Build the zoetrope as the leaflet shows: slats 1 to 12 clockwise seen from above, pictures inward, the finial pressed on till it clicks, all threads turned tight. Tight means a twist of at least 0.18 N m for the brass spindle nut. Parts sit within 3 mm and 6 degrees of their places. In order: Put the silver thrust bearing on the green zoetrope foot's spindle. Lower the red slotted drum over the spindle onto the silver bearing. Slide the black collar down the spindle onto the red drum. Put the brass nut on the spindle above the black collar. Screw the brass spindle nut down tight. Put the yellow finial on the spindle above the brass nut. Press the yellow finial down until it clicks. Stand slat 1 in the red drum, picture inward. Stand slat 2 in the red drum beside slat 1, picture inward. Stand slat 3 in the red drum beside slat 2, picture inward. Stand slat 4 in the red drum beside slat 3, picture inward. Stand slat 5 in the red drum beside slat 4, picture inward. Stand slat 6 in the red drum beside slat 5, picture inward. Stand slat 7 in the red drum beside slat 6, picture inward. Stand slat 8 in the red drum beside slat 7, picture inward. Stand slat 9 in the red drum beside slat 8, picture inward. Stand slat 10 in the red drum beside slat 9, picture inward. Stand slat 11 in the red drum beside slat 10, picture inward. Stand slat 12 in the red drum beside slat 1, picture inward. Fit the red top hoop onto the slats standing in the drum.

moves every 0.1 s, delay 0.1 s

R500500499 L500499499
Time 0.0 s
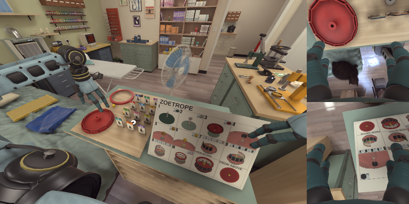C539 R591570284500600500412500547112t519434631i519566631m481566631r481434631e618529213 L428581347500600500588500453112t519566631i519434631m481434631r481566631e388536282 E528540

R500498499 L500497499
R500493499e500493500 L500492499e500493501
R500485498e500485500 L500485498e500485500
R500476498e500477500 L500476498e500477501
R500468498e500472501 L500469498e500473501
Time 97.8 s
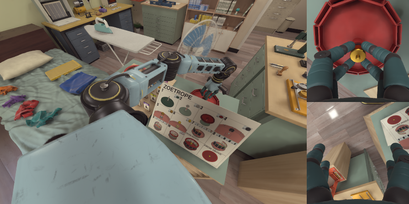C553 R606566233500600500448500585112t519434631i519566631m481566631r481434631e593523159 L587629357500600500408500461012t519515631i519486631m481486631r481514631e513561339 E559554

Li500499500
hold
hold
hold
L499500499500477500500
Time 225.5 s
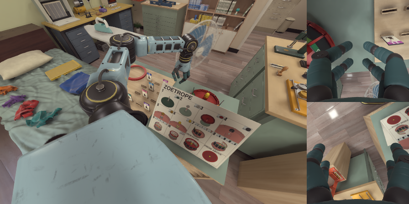C553 R606566233500600500448500585112t519434631i519566631m481566631r481434631e593523158 L541612379501600499427502568018t518517631i519483631m481483631r481517631e468551353 E559554

L445506515500526500500
L445506512500526500500
L445506508501526500500
L445506504501526501500
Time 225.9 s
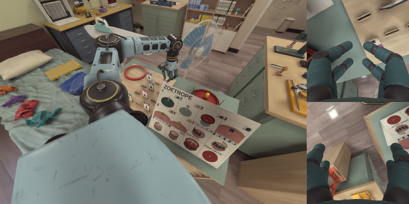C553 R606566233500600500448500585112t519434631i519566631m481566631r481434631e593523159 L524615384501600499448502586018t518517631i519483631m481483631r481517631e456551351 E559554

L445506500501526501500
L445506497500526501500
L445506494500526500500
L446506491500526500500
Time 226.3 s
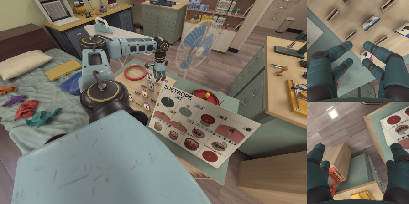C553 R606566233500600500448500585112t519434631i519566631m481566631r481434631e593523159 L508617386500600500474500596018t518517631i519483631m481483631r481517631e443550346 E559554

L446506487500527500500
L445506483500527501500e461496471
L445506479500526501500e462496467
L445506476500526500500e462497463
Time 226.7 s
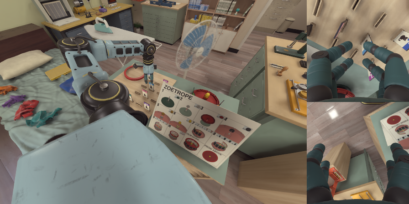C553 R606566233500600500448500585112t519434631i519566631m481566631r481434631e593523159 L491619383500600500502500600018t518517631i519483631m481483631r481517631e431548338 E559554

L446507472499526500500
L446507469499526500500
L447507467500526500500
L449507467500524500500e472491453
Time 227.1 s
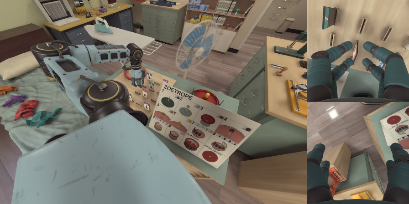C553 R606566233500600500448500585112t519434631i519566631m481566631r481434631e594523159 L474622375500600500529500596018t518517631i519483631m481483631r481517631e419547326 E559554

L457505471500520500500e479493460
L468504477500515500500
L480502485499510500500
hold
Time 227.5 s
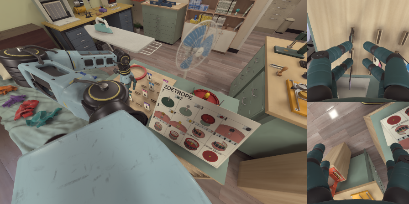C553 R607566234500600500448500585112t519434631i519566631m481566631r481434631e594523159 L461623367500600501550499586018t518517631i519483631m481483631r481517631e411544313 E559554

hold
hold
hold
hold
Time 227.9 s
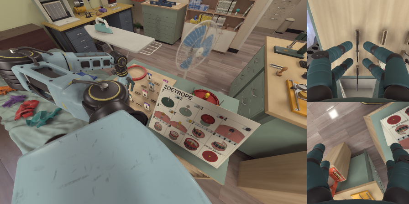C553 R607566233500600500448500585112t519434631i519566631m481566631r481434631e594523159 L458624365500600500555500584018t518517631i519483631m481483631r481517631e410544310 E559554

L499509499
L499518499
L499527499
L499530499t500496500i500505500m500506500r500495500e504506510
L499525498
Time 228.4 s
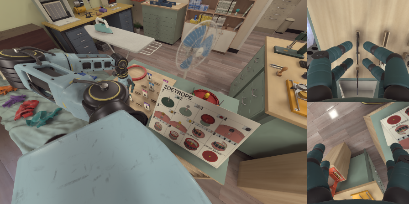C553 R607566234500600500448500585112t519434631i519566631m481566631r481434631e594523159 L458628365500600499554500584018t518517631i519483631m481483631r481517631e411544312 E559554

L499517498501500500500t500496500i500505500m500506500r500495500
Lt500496500i500505500m500506500r500495500
Lt500496500i500505500m500506500r500495500
Lt500496500i500505500m500506500r500495500
